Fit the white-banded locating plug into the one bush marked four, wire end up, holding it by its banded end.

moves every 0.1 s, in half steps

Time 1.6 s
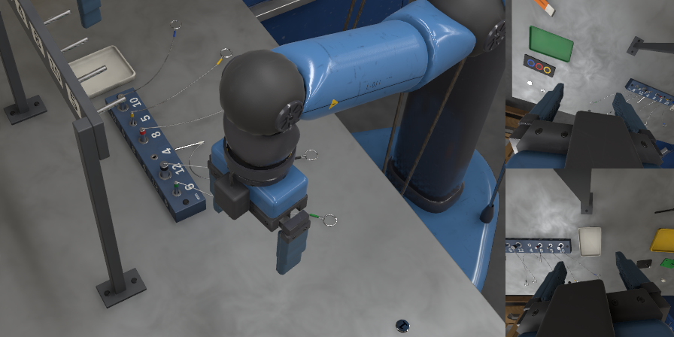C553 R441708478500600500433500575094e503672522 L507697376500600500433500575094e564661427

L500500500500500500460
L502504510498506498460
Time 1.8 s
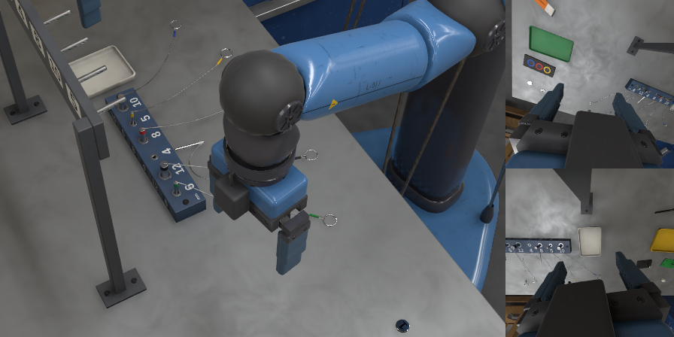C553 R441708478500600500433500575094e503672522 L507697376500600500434500575094e564661427

L502508522493514497460
L503516540488524492500
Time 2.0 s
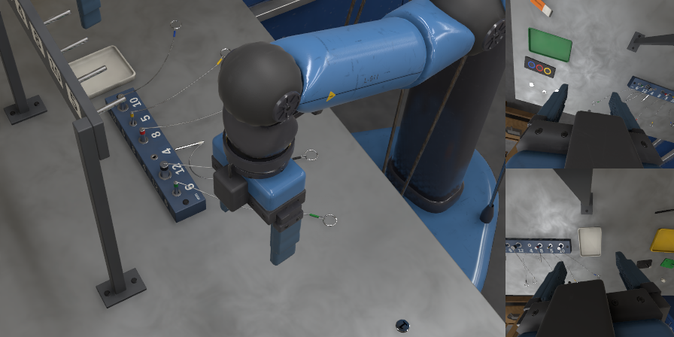C553 R441708478500600500433500575094e503672522 L507699379502600496439504579072e565663429

L503524558484534489460
L503532571477544488460
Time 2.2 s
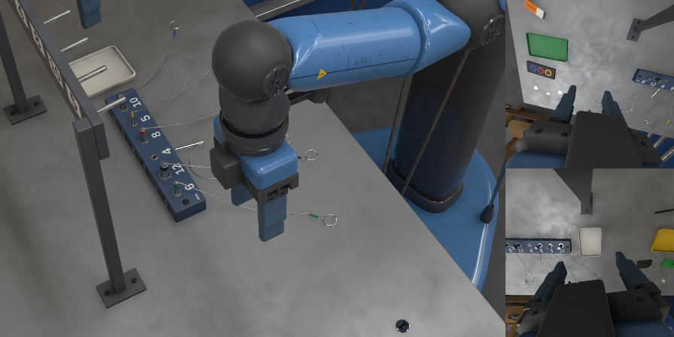C553 R441708478500600500433500575094e503672522 L507702386505599489452512587043e566666435

L505536579475552486464
L505536580475554484500
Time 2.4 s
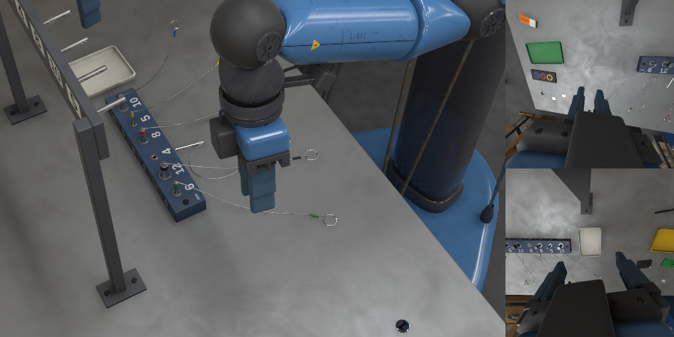C553 R441708478500600500434500575094e503672522 L508706395507597478472523593015e570671443

L504536577472554483500
L502534573472556483500
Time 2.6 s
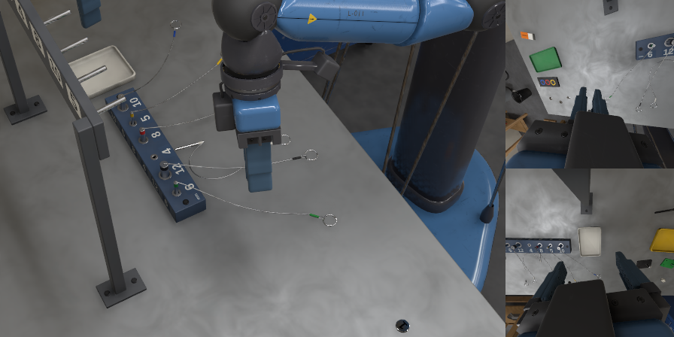C553 R441708478500600500433500575094e503672522 L508710403508594465494535593014e574674451

L501532569473556485500
L498532565473556485500
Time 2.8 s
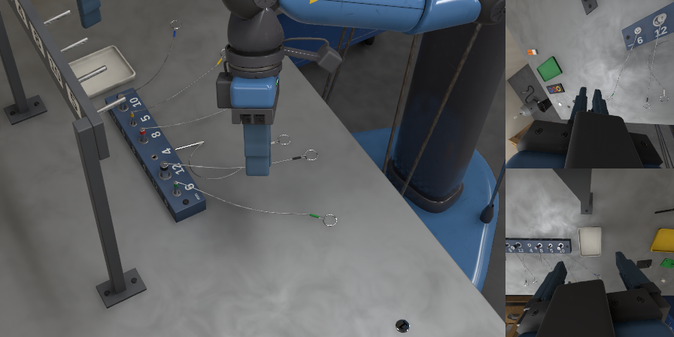C553 R441708478500600500433500575094e503672522 L508713411504589454516544588014e580677457

L498532564475556484500
L497530560475556484500
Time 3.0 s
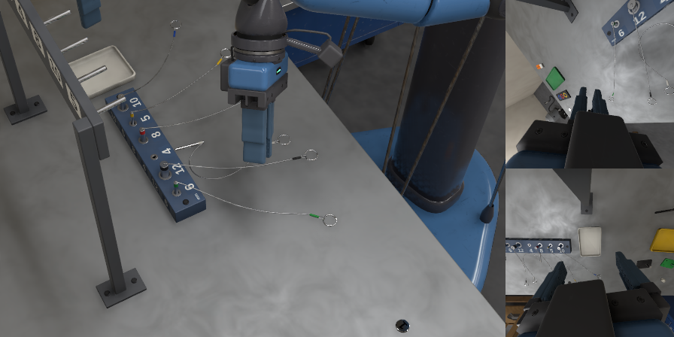C553 R441708478500600500433500575094e503672522 L508717418499584445537551578014e585679461

L496528556473554485500
L496528554473554485500
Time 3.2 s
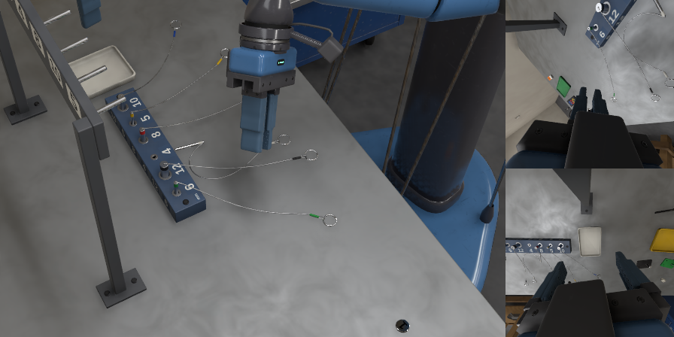C553 R441708478500600500433500575094e503672522 L507720424492578438555556562014e590680464

L496528552475556484500
L495526548475556484500
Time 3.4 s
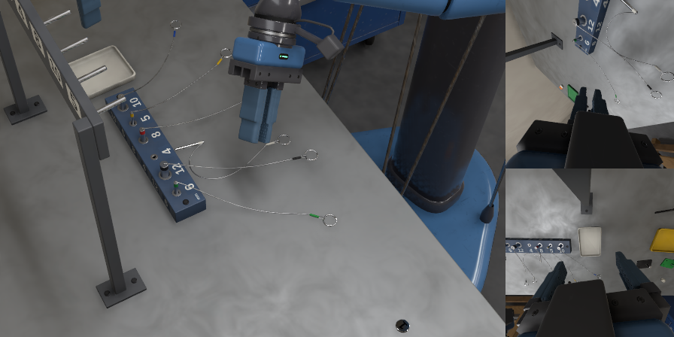C553 R441708478500600500433500575094e503672522 L506723430482572433570557542014e596681465

L492524546473556485500
L492524544473556485500
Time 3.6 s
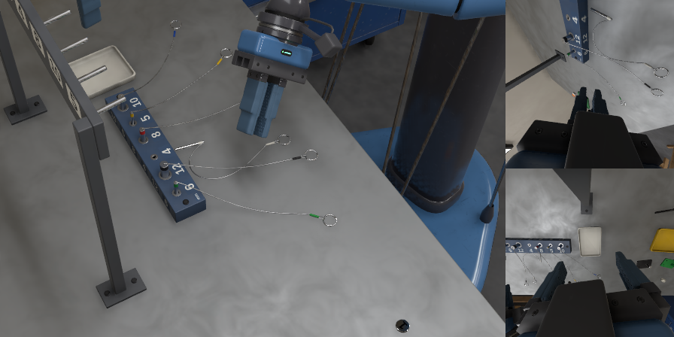C553 R441708478500600500433500575094e503672522 L505726435472566430581556520014e600681465

L491522540473556485500
L491522536475556484500
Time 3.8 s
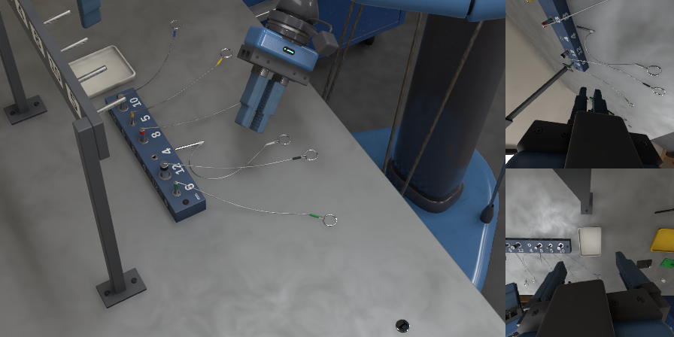C553 R441708478500600500433500575094e503672522 L505728439461561431586551496014e604681465

L490522534475556484500
L490520532473556485500
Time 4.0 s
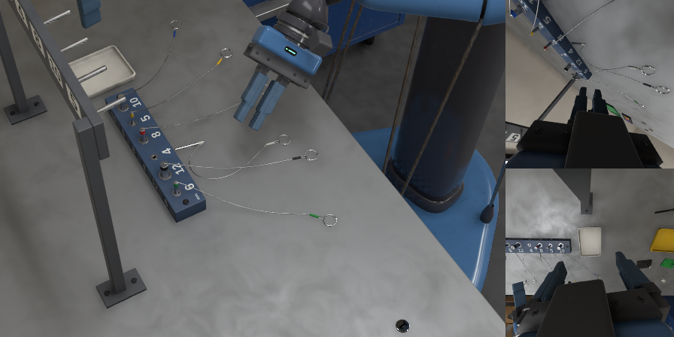C553 R441708478500600500433500575094e503672522 L503730443450557435585544473014e608681464

L489520530473556485500
L491520526473556485500
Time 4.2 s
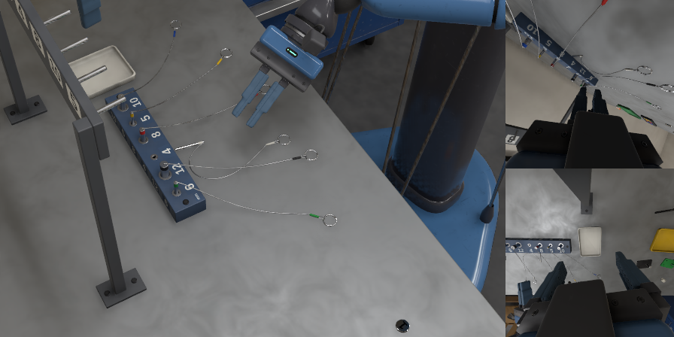C553 R441708478500600500433500575094e503672522 L502733446440554441580535450014e612681464

L490518524475556484500
L490516522475556484500
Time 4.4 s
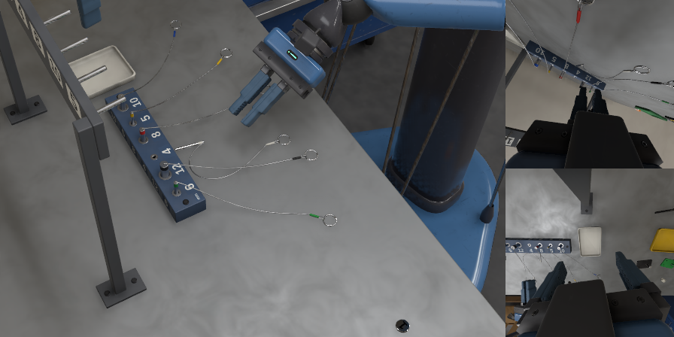C553 R441708478500600500433500575094e503672522 L501735449431552449569524431014e615681463

L491516518473556485500
L490516514475550484500
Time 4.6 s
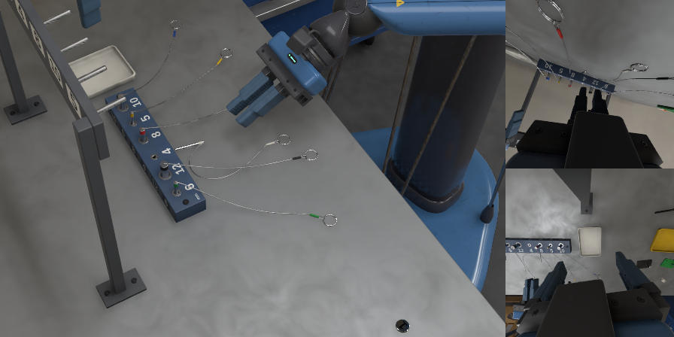C553 R441708478500600500433500575094e503672522 L500737450425552459554512417014e618681463

L492512512479544488500
L493510507484534491500
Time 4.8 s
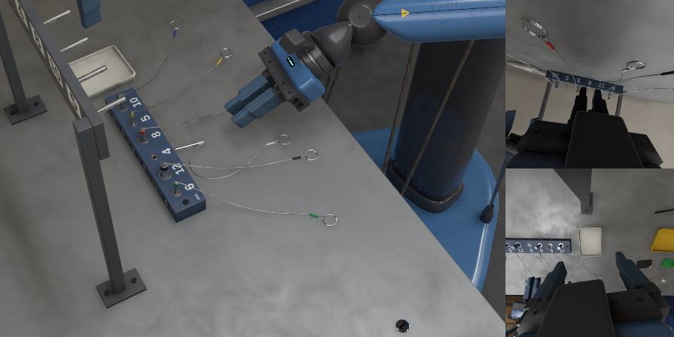C553 R441708478500600500433500575094e503672522 L499738452421552467541504409014e620681463

L494512503491520496500
L496510501495510497500
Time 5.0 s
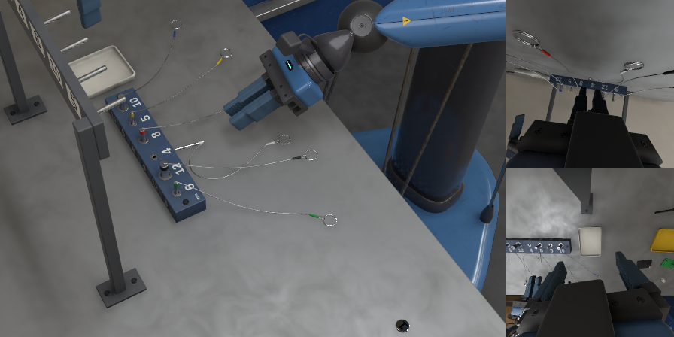C553 R441708478500600500433500575094e503672522 L498739452420553471535501406014e620681464

L498504500
hold
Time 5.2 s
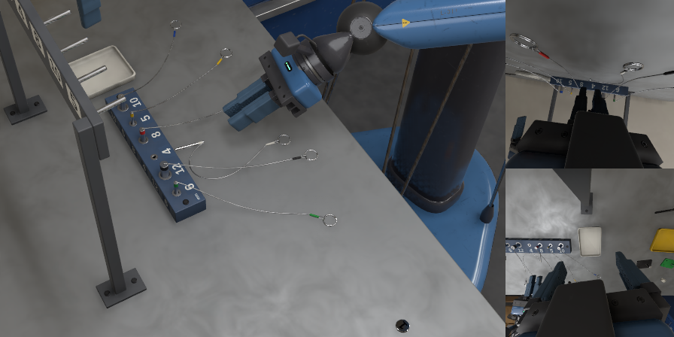C553 R441708478500600500433500575094e503672522 L498740452420553471534500406014e620681464

hold
L489502496
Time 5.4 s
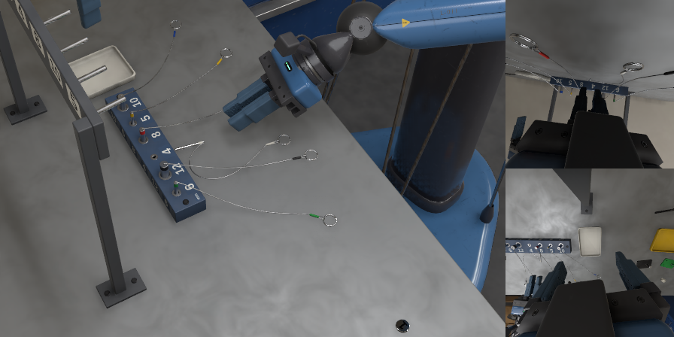C553 R441708478500600500433500575094e503672522 L498740452420553471534500406014e620681464

L476506492
L470510489
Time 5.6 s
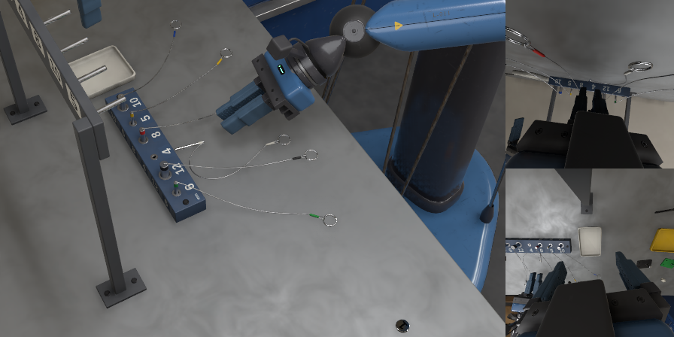C553 R441708478500600500433500575094e503672522 L495741451420553471534500406014e617681464

L465514488
L463514487
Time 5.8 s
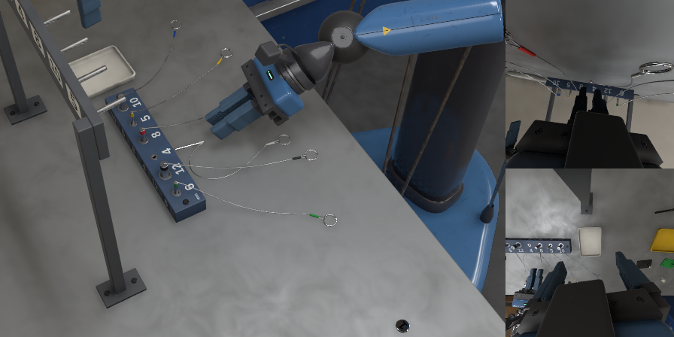C553 R441708478500600500433500575094e503672522 L491742449420553471534500406014e613681465

L467516486
L476516490
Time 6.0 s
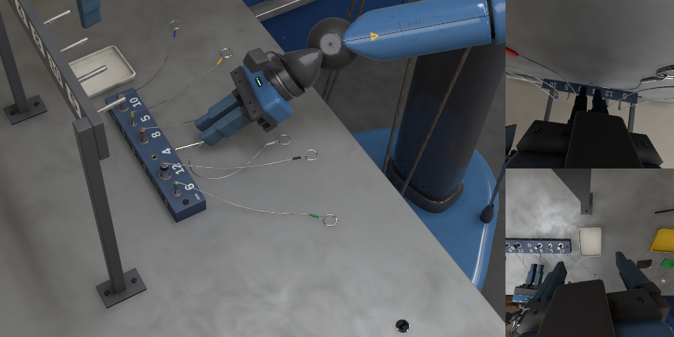C553 R441708478500600500433500575094e503672522 L487744448420553471534500406014e608681465

L485512495
L491508498
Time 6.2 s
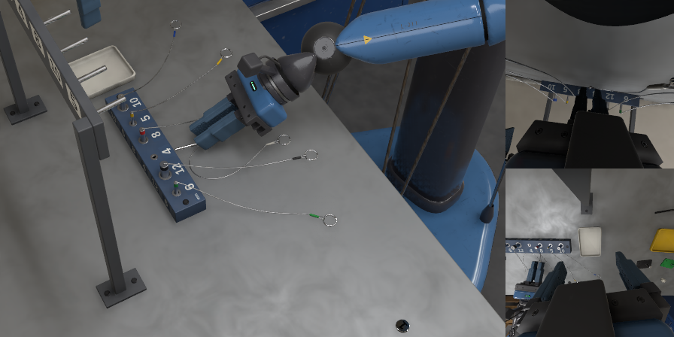C553 R441708478500600500433500575094e503672522 L485746447420553471534500406014e606681465

L496506499
hold
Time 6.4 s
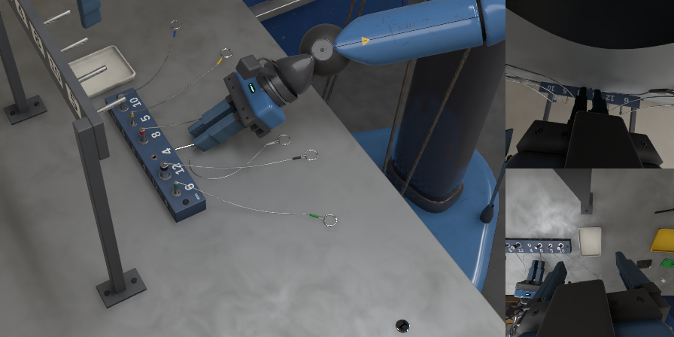C553 R441708478500600500433500575094e503672522 L485746447420553471534500406014e605681465

L500500500
hold
hold
L500500500500500500486
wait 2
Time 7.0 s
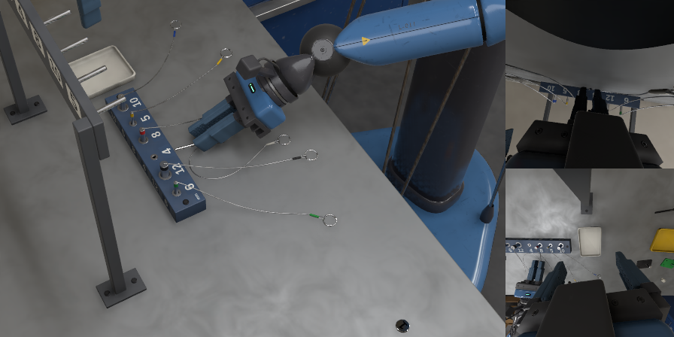C553 R441708478500600500433500575094e503672522 L485746447420553471534500406014e605681465

hold
hold
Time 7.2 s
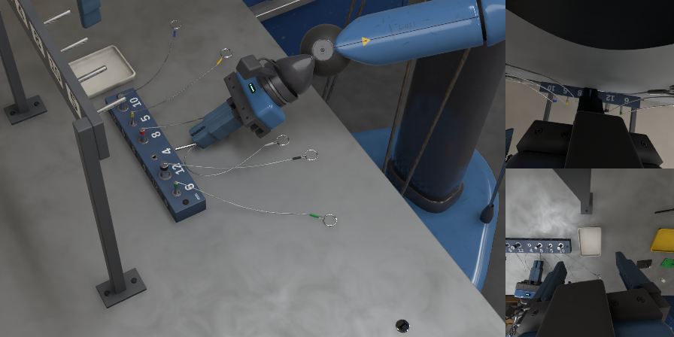C553 R441708478500600500434500575094e503672522 L485746447420553471534500406003e605681465

hold
L500498500
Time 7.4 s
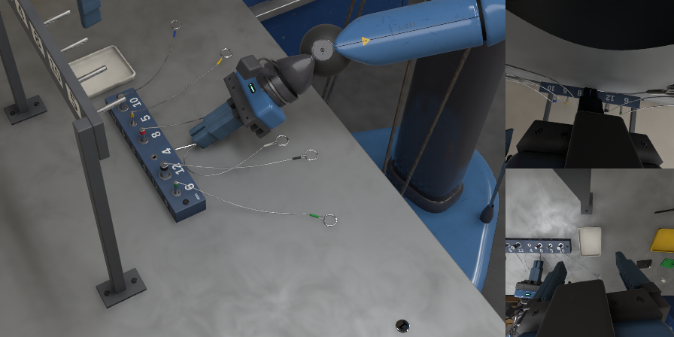C553 R441708478500600500433500575094e503672522 L485746447420553471534500406003e605681465

L500492500
L502484502
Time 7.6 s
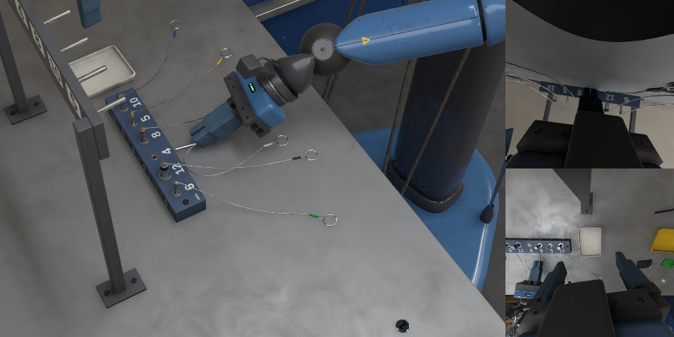C553 R441708478500600500433500575094e503672522 L485745447420553471534500406003e605681465

L504476501
L504478501
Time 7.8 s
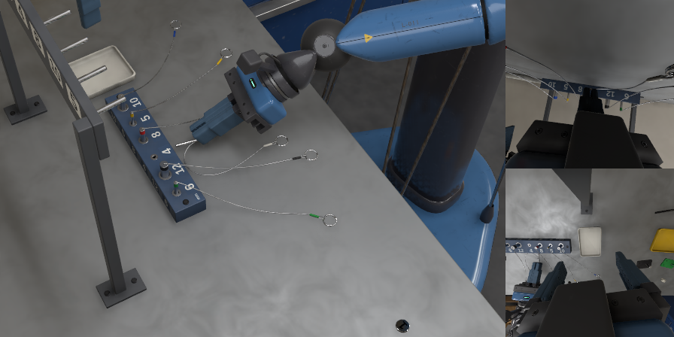C553 R441708478500600500433500575094e503672522 L486743447420553471534500406003e606681465

hold
hold
